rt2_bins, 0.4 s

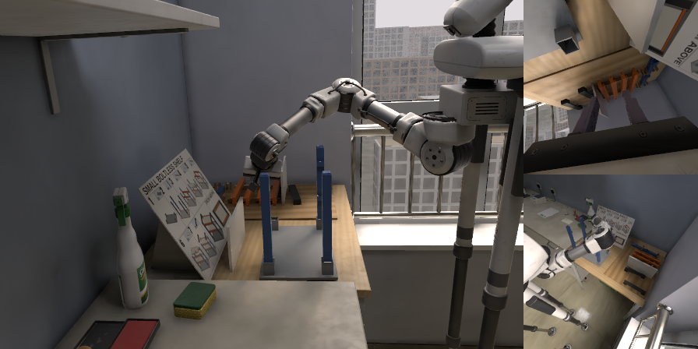R 765 -115 162, 16 -71 -69, 98 6 16, 42. Base. Camera 598 1189 579, 12 -95 -28, -99 -11 -5

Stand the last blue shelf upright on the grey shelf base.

0 128 128 128 128 128 128 158 139 90 128
